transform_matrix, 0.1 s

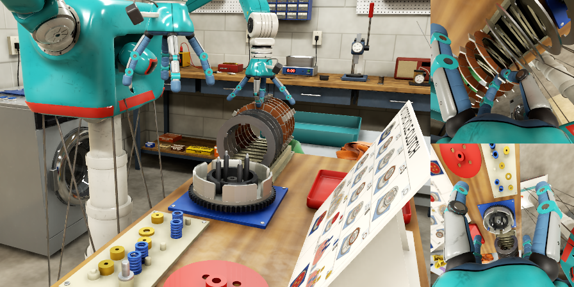R 382 -405 1150, -1 0 -100, -50 87 1, 126, tips 0 -73 123, 72 0 123, 0 72 123, -72 0 123. L 460 73 1031, 1 0 -100, -9 -100 0, 0, tips 0 6 122, 94 0 110, 0 -5 122, -91 0 113. Base. Camera 657 -1074 1242, -26 92 -28, 96 28 2
right matrix: -0.867 -0.498 -0.010 0.382 -0.498 0.867 0.000 -0.405 0.009 0.005 -1.000 1.150; gripper: 0.126; thumb: 0.000 -0.073 0.123; index: 0.072 0.000 0.123; middle: 0.000 0.072 0.123; ring: -0.072 0.000 0.123
left matrix: 0.996 -0.093 0.007 0.460 -0.093 -0.996 -0.005 0.073 0.008 0.004 -1.000 1.031; gripper: 0.000; thumb: 0.000 0.006 0.122; index: 0.094 0.000 0.110; middle: 0.000 -0.005 0.122; ring: -0.091 0.000 0.113
base: 0.000 0.000 0.000

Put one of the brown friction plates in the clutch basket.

right matrix: -0.867 -0.497 -0.010 0.382 -0.498 0.867 0.000 -0.405 0.009 0.005 -1.000 1.150
left matrix: 0.996 -0.093 0.008 0.460 -0.093 -0.996 -0.005 0.072 0.008 0.004 -1.000 1.032; thumb: 0.000 -0.020 0.101; index: 0.089 0.000 0.114; middle: 0.000 0.030 0.087; ring: -0.087 0.000 0.116
